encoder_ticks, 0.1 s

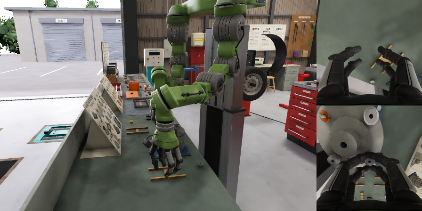R joints -40 -15 33 98 114 155 171, 339 15 120, 1 0 -100, 95 -31 1, 0, tips 19 -5 145, 18 3 144, -18 6 145, -18 -2 144. L joints 20 -3 61 38 140 118 -140, 514 355 99, -1 0 -100, 18 -98 0, 37, tips 19 27 146, 18 -26 147, -18 -26 147, -18 27 146. Torso joints 847. Base. Camera 863 918 519, -48 -83 -28, -87 50 -1
1597,1874,2423,3164,3343,3809,3999,0,19,-5,145,18,3,144,-18,6,145,-18,-2,144,2274,2018,2738,2479,3641,3396,459,37,19,27,146,18,-26,147,-18,-26,147,-18,27,146,847,0,0,2048

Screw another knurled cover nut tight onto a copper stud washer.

1598,1854,2470,3148,3314,3843,3949,26,19,-22,147,18,22,146,-18,21,146,-18,-22,147,2274,2017,2738,2480,3641,3396,459,38,19,27,146,18,-27,146,-18,-27,146,-18,27,146,848,0,0,2048
